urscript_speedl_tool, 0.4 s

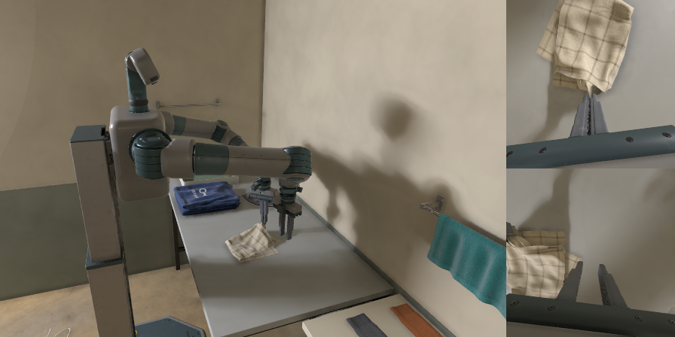R 159 795 1260, 0 100 0, 64 0 -77, 33. L 72 827 1444, 4 100 -9, -89 7 44, 2. Base. Camera 900, 1 36 93, 100 -2 0

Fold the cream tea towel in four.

speedl(in_tool([0.052, -0.112, 0.043, 0.02, 0.00, -0.14]), a=5) # right
rq_move(189) # right
speedl(in_tool([0.003, 0.070, -0.040, 0.12, 0.14, -0.38]), a=5) # left
rq_move(255) # left
set_base([0.000, 0.000, 0.000])
